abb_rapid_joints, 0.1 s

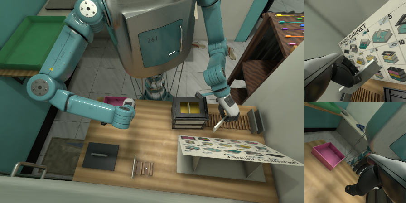R joints 58 57 -81 109 101 -86 -106, 275 -244 164, 0 0 -100, -90 44 0, 48, tips 15 15 124, 21 78 125, 4 78 125. L joints 27 13 -39 107 -12 -93 50, 496 140 195, 11 10 -99, -96 -26 -13, 2, tips 15 -38 124, 21 -55 125, 4 -55 125. Torso joints 419. Base. Camera 635 -239 878, -46 14 -88, 40 91 -6
T_ROB_R: MoveAbsJ [57.5,56.7,-80.6,109.2,101.1,-85.7,-105.5], vmax, fine, tool0;
T_ROB_R: g_MoveTo 47.6;
T_ROB_R: Set_thumb [14.9,15.3,124.4];
T_ROB_R: Set_index [21.4,77.9,125.2];
T_ROB_R: Set_middle [3.7,77.9,125.3];
T_ROB_L: MoveAbsJ [27.5,12.8,-39.3,106.6,-12.3,-93.4,50.5], vmax, fine, tool0;
T_ROB_L: g_MoveTo 2.1;
T_ROB_L: Set_thumb [15.2,-38.2,123.8];
T_ROB_L: Set_index [20.7,-55.0,125.3];
T_ROB_L: Set_middle [3.8,-55.5,124.9];
Set_torso [419.4];
Set_base [0.0,0.0,0.0];

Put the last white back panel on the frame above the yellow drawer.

T_ROB_R: MoveAbsJ [57.5,56.7,-80.6,109.1,101.1,-85.7,-105.6], vmax, fine, tool0;
T_ROB_R: g_MoveTo 47.8;
T_ROB_R: Set_thumb [14.9,15.4,124.4];
T_ROB_R: Set_index [21.3,77.4,125.5];
T_ROB_R: Set_middle [3.7,77.5,125.3];
T_ROB_L: MoveAbsJ [29.6,12.9,-42.0,109.3,-6.9,-93.7,46.0], vmax, fine, tool0;
T_ROB_L: g_MoveTo 0.0;
T_ROB_L: Set_thumb [16.4,-52.7,118.5];
T_ROB_L: Set_index [20.1,-45.4,121.7];
T_ROB_L: Set_middle [4.1,-50.7,122.6];
